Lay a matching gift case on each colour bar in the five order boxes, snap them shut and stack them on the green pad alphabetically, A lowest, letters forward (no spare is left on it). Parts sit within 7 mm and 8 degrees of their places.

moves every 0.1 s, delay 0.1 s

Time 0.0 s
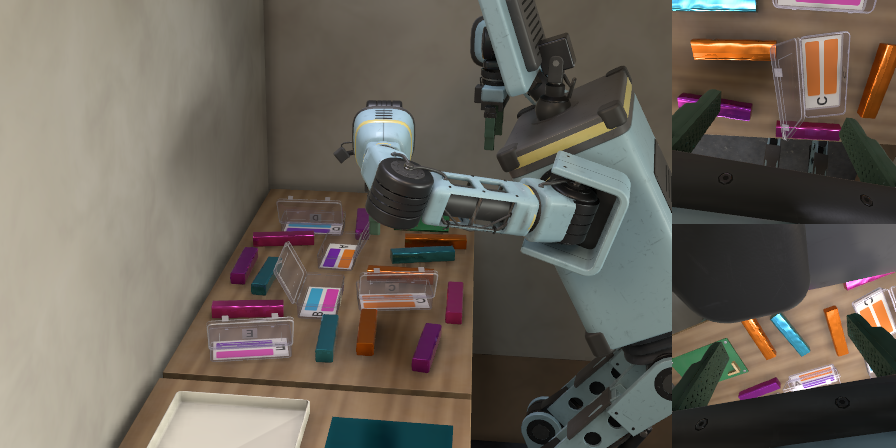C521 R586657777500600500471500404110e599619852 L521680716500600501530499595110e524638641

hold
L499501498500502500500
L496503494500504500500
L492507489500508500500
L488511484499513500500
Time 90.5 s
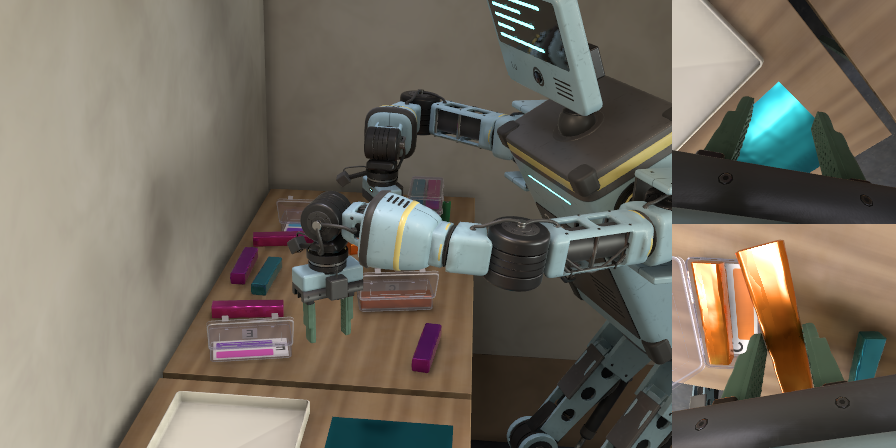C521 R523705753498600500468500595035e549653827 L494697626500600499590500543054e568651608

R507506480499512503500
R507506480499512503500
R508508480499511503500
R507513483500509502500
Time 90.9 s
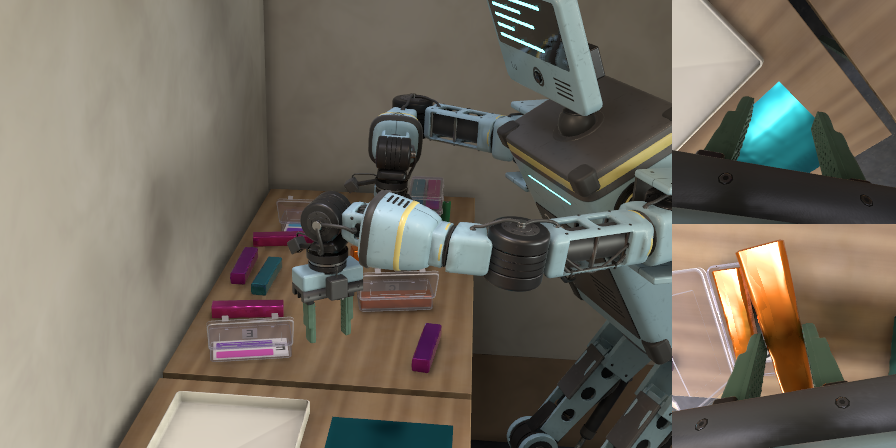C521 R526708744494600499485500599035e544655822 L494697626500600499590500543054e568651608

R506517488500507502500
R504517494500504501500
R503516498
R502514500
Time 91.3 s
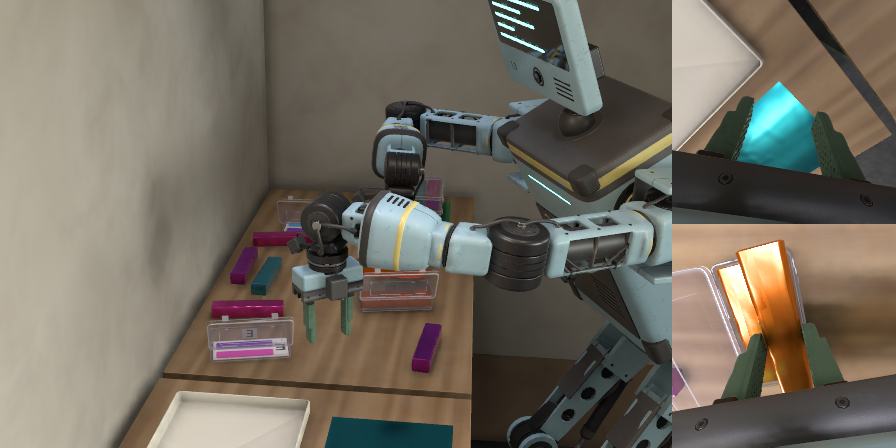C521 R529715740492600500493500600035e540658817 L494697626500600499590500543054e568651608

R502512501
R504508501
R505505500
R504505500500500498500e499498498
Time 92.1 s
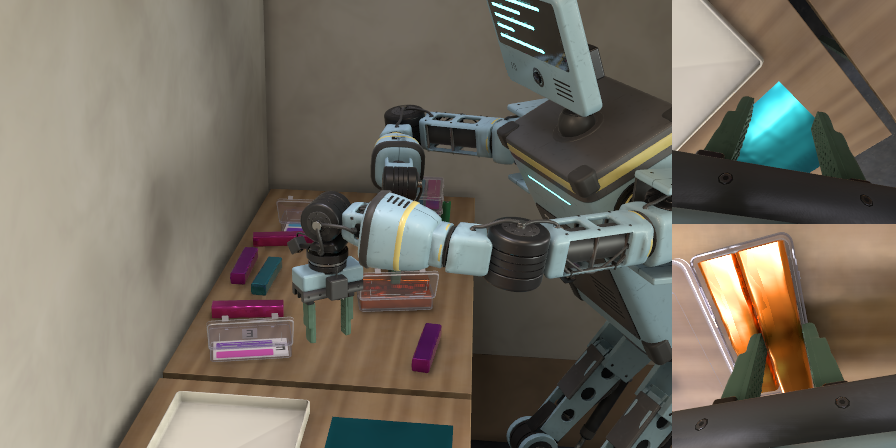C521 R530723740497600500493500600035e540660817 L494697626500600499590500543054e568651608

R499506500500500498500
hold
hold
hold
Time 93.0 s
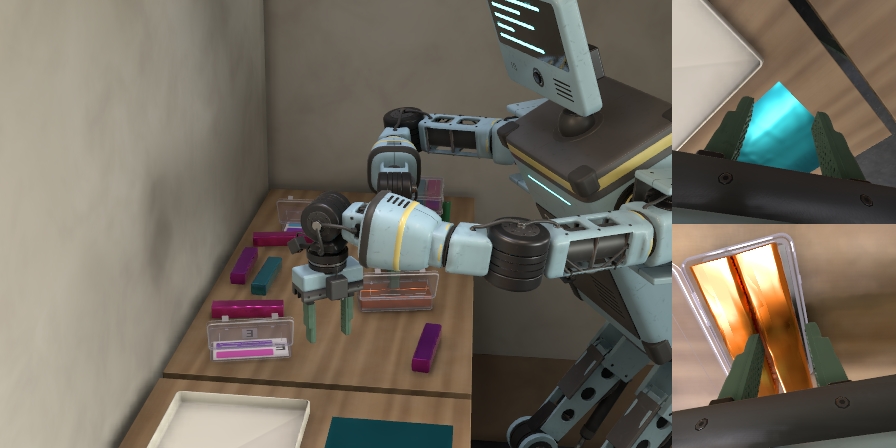C521 R530725740500600500493500600039e540662816 L494697626500600500590500543054e568651608

R500490500
R500479497
R501468491
R501460484500500500523
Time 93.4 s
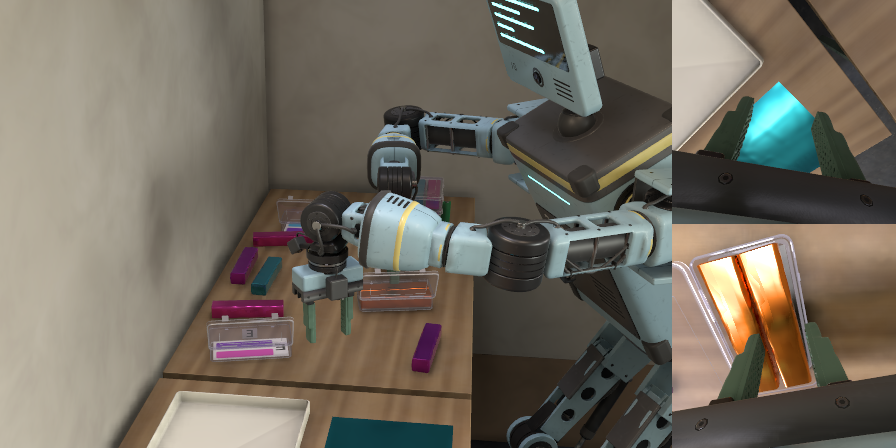C521 R530721739500600500493500600039e539660816 L494697626500600499590500543054e568651608

R501457477e487479479
R502462469e484478470
R503473461
R503490460
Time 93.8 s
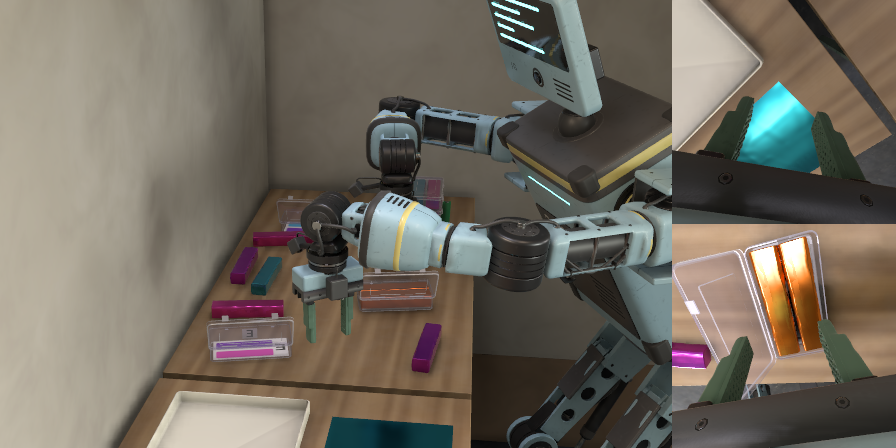C521 R530703730500600500493500600062e534652807 L494697626500600499590500543054e568651608

R502506464
R501518475
R501526488
R500525503
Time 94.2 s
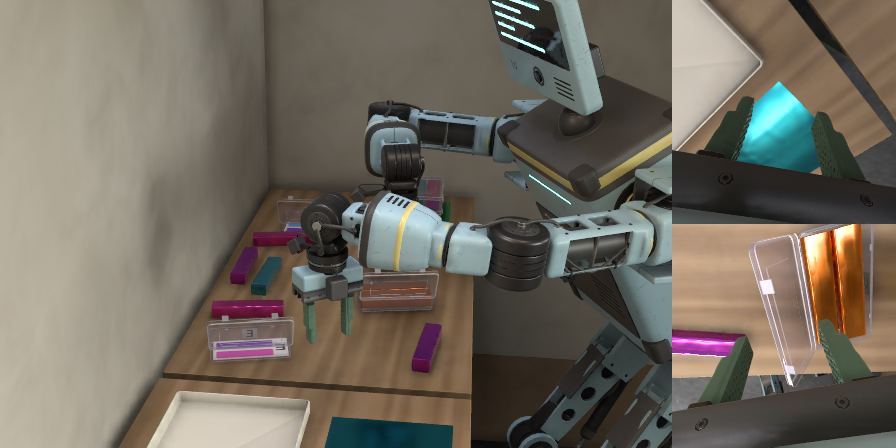C521 R531704715500600500493500600062e528652792 L494697626500600500590500543054e568651608

R499516517
R498505526
R498495529
R498490530
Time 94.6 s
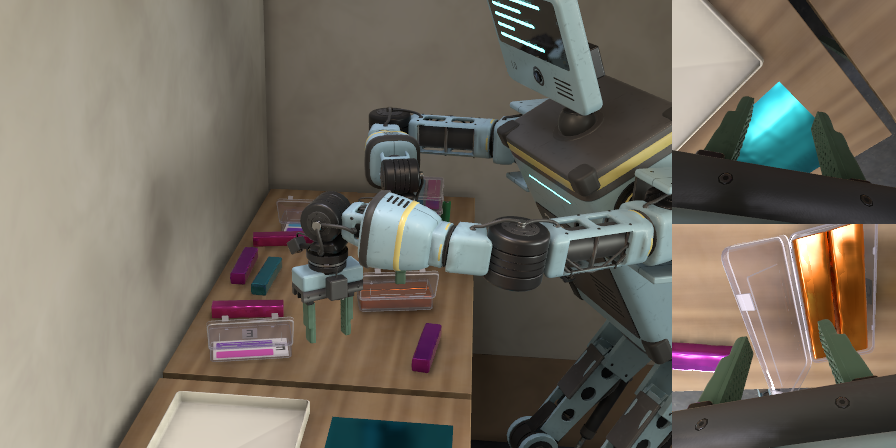C521 R531711719500600500493500600062e530656798 L494697626500600500590500543054e568651608

R498491531e514493530
R497497532e516495531
R498503533
R498510533
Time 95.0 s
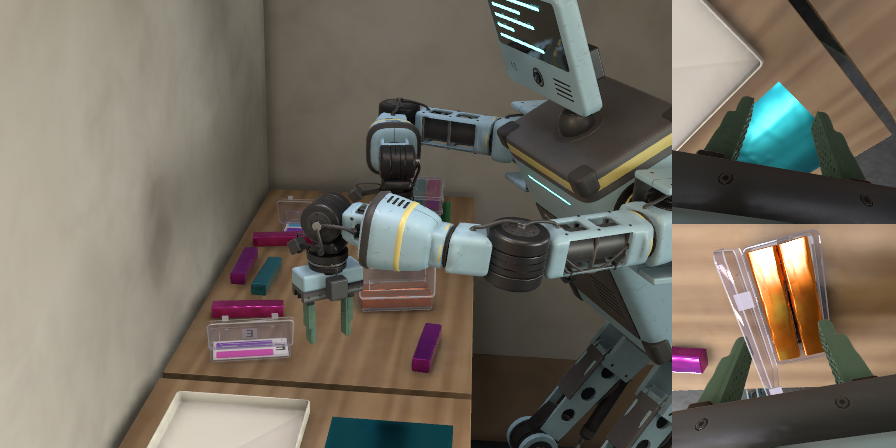C521 R530708732500600500493500600062e536654811 L494697626500600500590500543054e568652608

R498517531
R498521526
R498523521
R499522515
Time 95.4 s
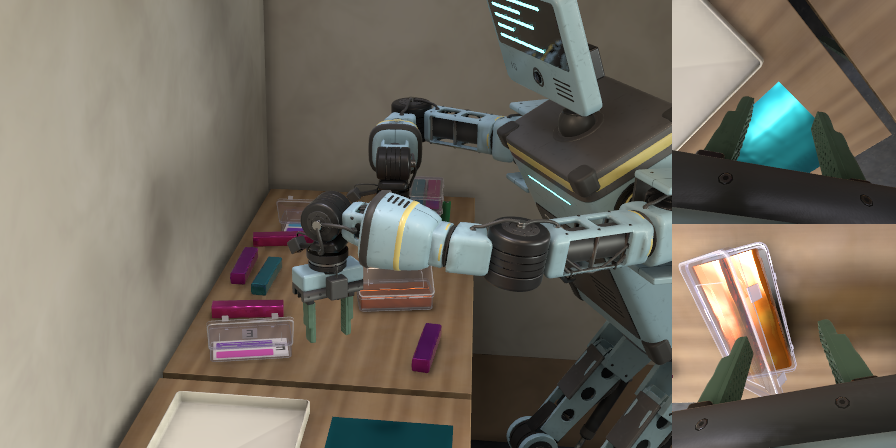C521 R529715747500600500493500600062e545657823 L494697626500600500590500543054e568651608

R500520510
R500515504
R499510501
R499507500
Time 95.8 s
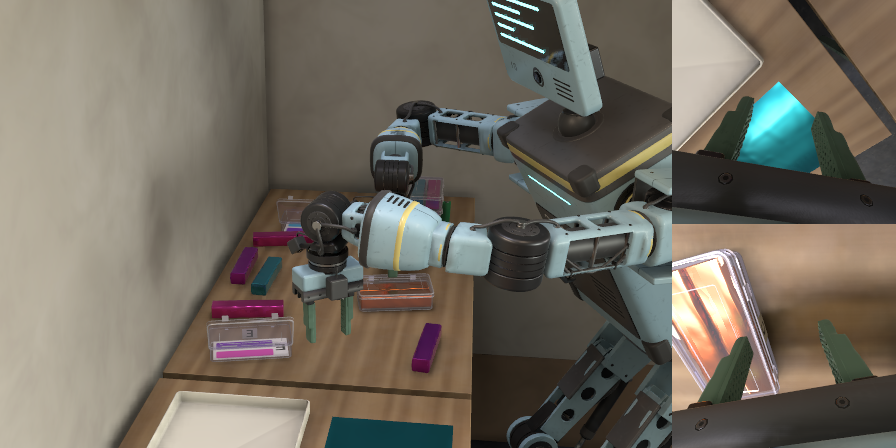C521 R529723751500600500493500600062e548660826 L494697626500600500590500543054e568651608

R500507500
R500509500
R500511500
R500510500
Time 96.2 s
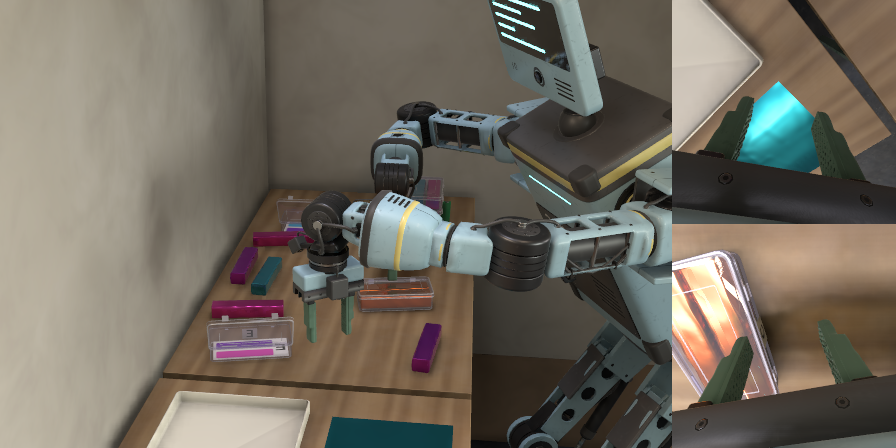C521 R529725751500600499493501600061e548661826 L494697626500600499590500543054e568651608

hold
hold
R500501500
R500492499
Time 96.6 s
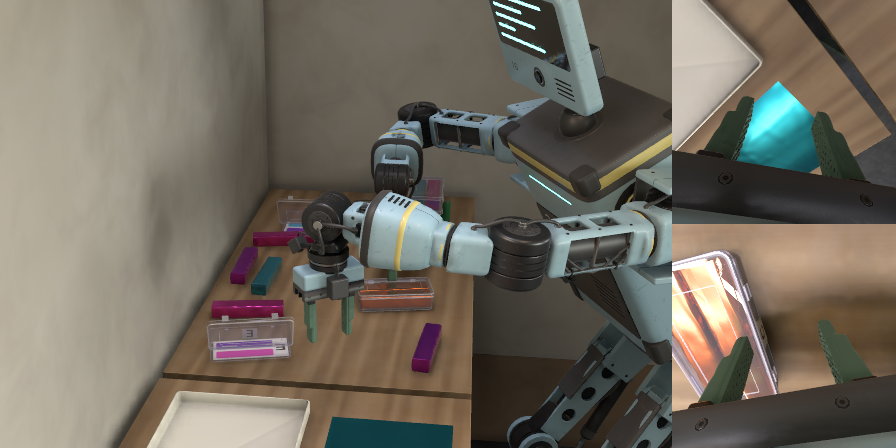C521 R529725751500600498493502600061e549661827 L494697626500600499590500543054e568651608

R499485494e493490494
R499484488501500500540e489490488 L500499500
R498489481501500500540
R498496475501500500540
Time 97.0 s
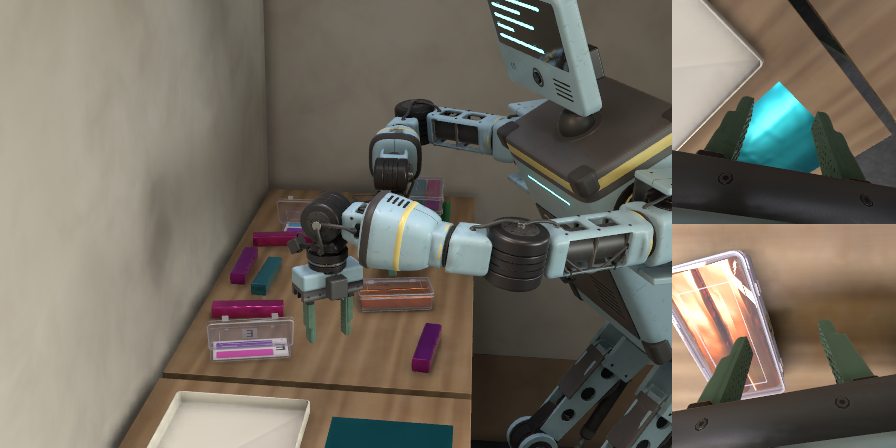C521 R528720749500600500493500600068e546659824 L494697626500600499590500543054e568651608

R497499473
R498500475
R499500482
R499500489499499500500
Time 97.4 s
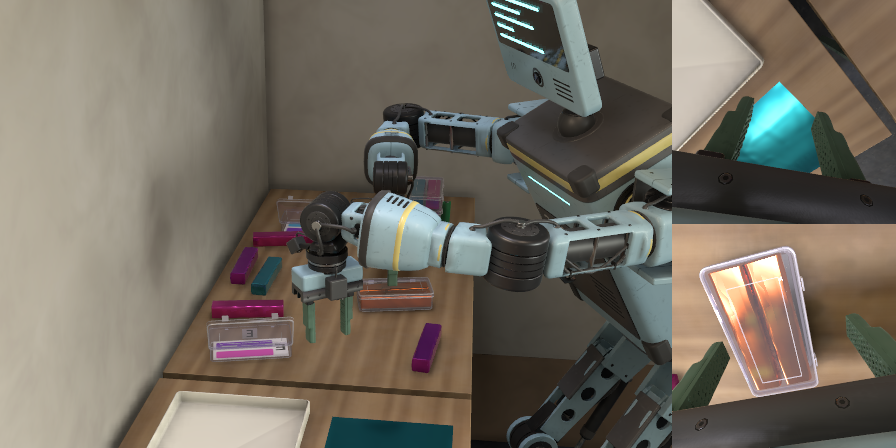C521 R527719738500600501493499600108e538659814 L494697626500600499590500543054e568651608

R499500495
hold
hold
R503503500
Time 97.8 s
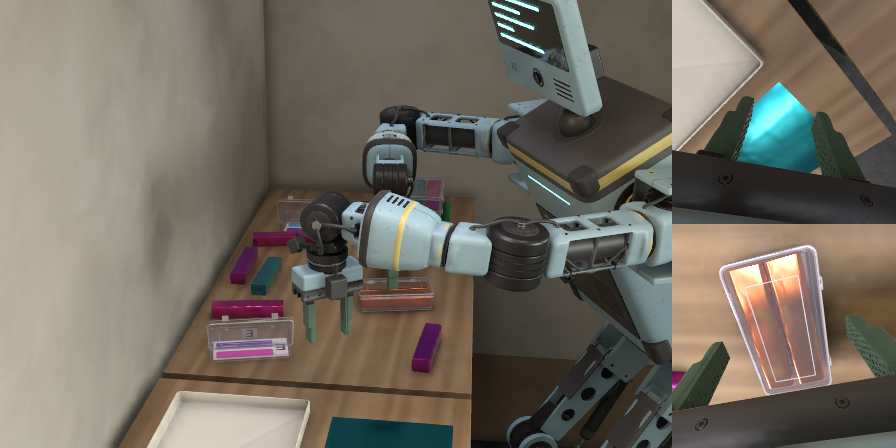C521 R527719735500600500492500600108e537659812 L494697626500600499590500543054e568651608

R506508500
R507516500500501500500
R506520500
R504520500
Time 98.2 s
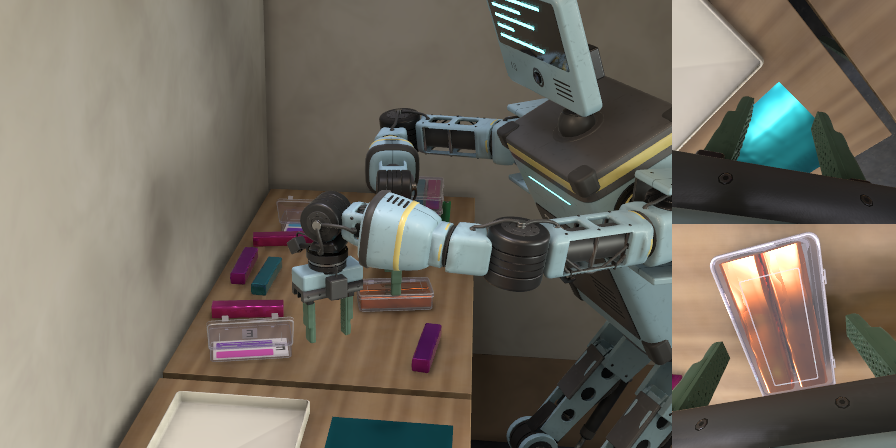C521 R529724735500600500493500600108e537661812 L494697626500600500590500543054e568651608

R502517500
R500512500
R499507500
hold
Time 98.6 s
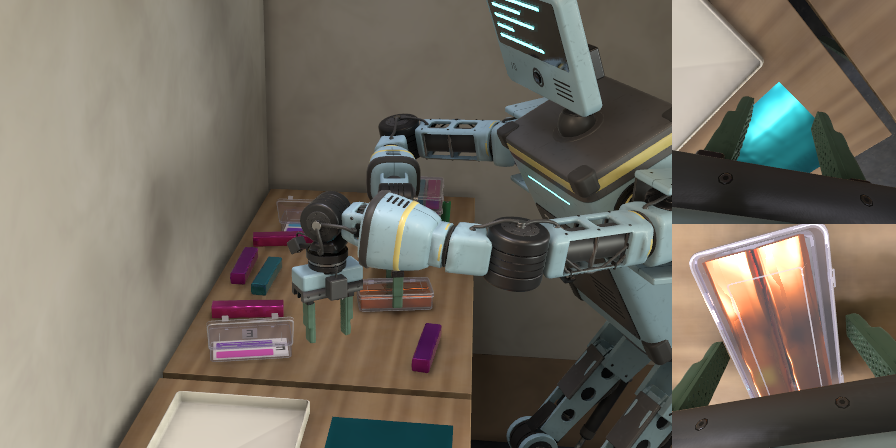C521 R530730735500600500493500600108e537665812 L494697626500600499590500543054e568651608

hold
R500500500500500501476
hold
hold
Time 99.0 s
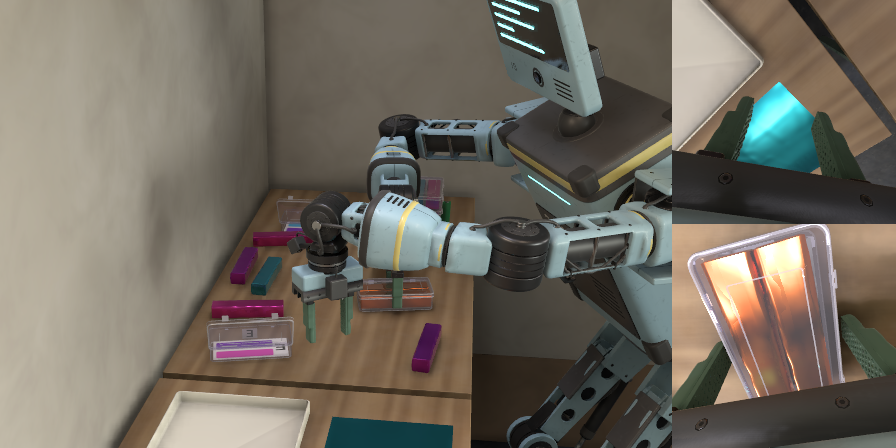C521 R530730735500600500493500600093e537665811 L494697626500600500590500543054e568651608

hold
hold
R500500500500500500497
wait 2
R501494501
R501485504500502500500
R502473512500507500500e506484511
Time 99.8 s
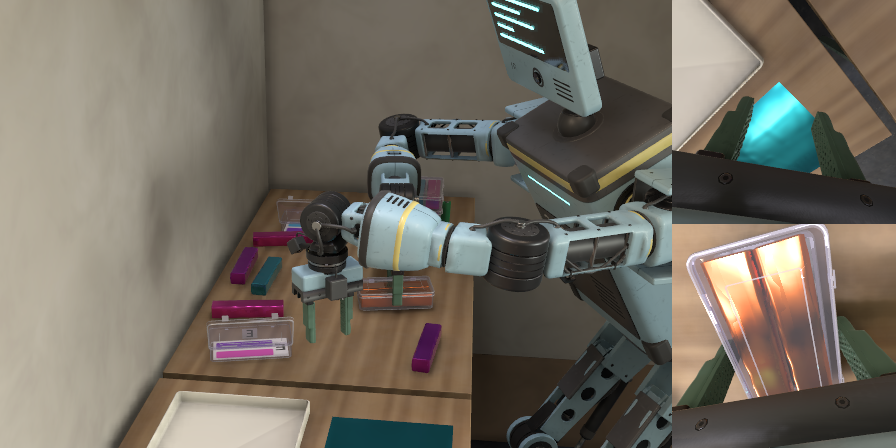C521 R530730735500600500493500600087e537665812 L494697626500600500590500543054e568651608

R505465522500512500500
R507464533500515500500
R509468542500517499500
R510476548500519499500
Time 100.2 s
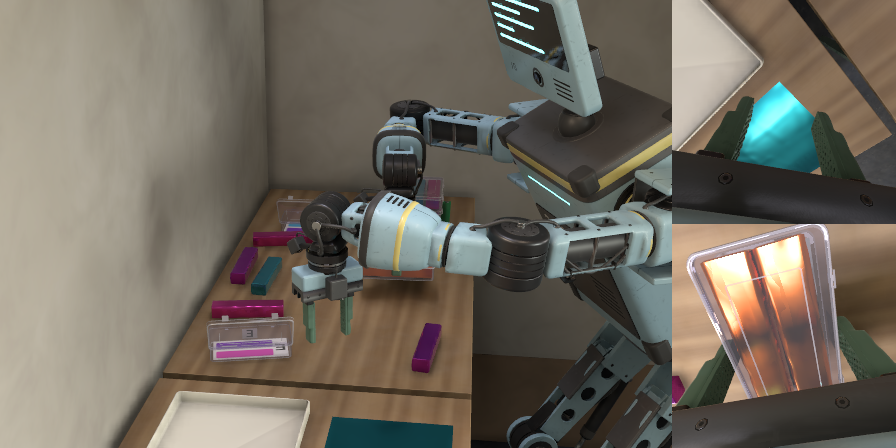C521 R532715746499600500512500599087e543658821 L494697626500600500590500543054e568651608

R510484550500519500500
R510490550501519500500
R510493549500520500500
R510495548500520500500
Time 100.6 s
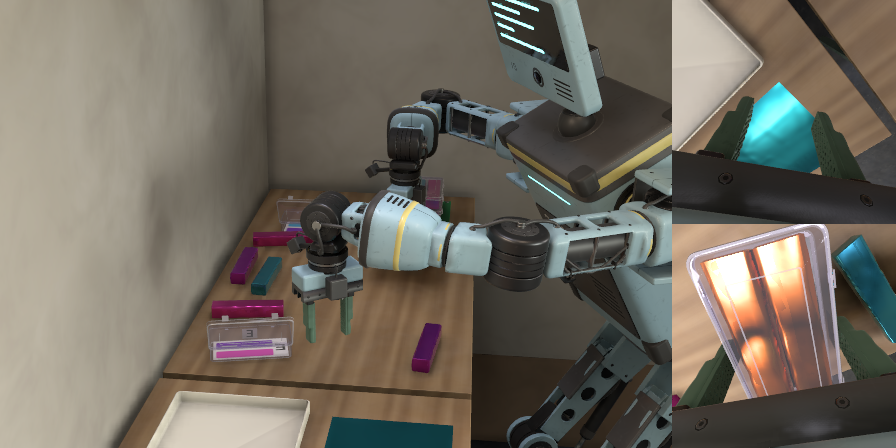C521 R537709768500600500540500592087e562656838 L494697626500600500590500543054e568651608

R510496548500519499500
R510497546501519499500
R510498546501519500500e550502515
R509498545500519500500e551503511
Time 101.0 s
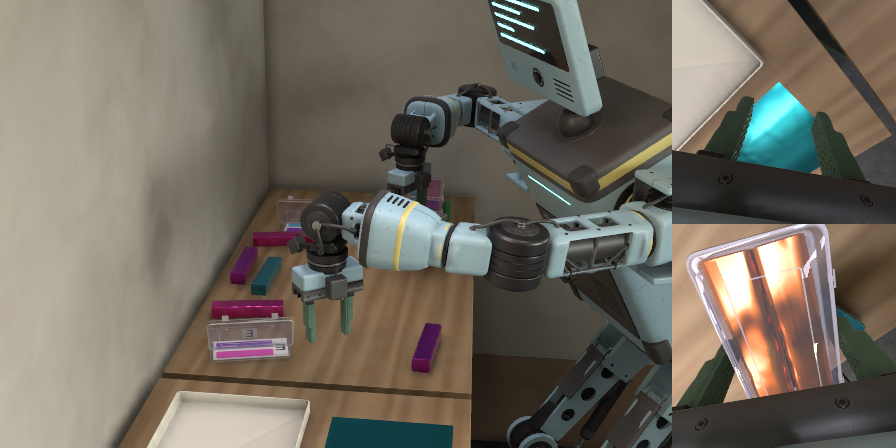C521 R541707788500600500565500576087e586655849 L494697626500600500590500543054e568651608

R509498546500520500500e549502507
R510498546501519500500e544501503
R510497546501519500500e542503501
R509497547500519500500e539504499
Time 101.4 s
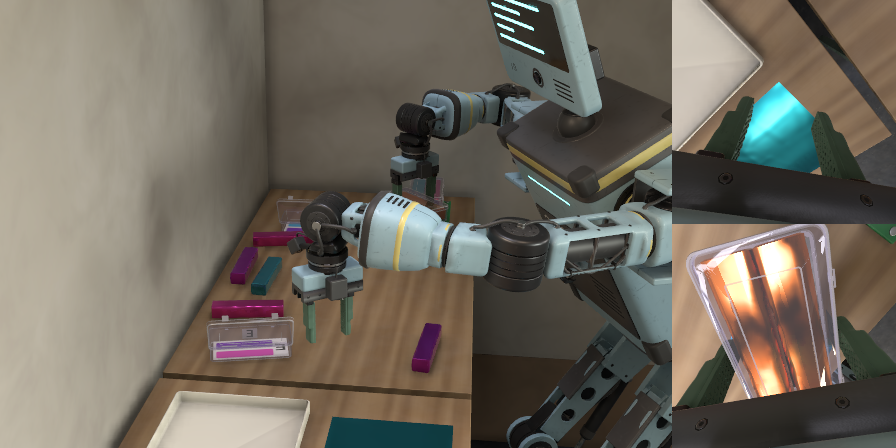C521 R546706808500600500584500554087e607656852 L494697626500600500590500543054e568652608

R510498548500519500500
R510498548500519500500
R511497549500520500500e527500495
R511497551501519500500e523502495
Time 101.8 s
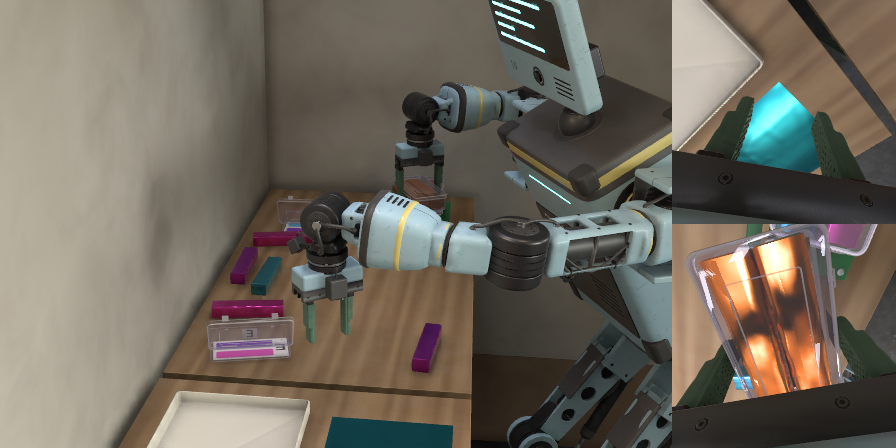C521 R549706826500600500595500531087e623657850 L494697626500600500590500543054e568651609

R511498552501519500500e519501495
R510499551500518500500e514500497 Le501497499
R509499547500515500500e508500498
R508501541501512500500e504499499
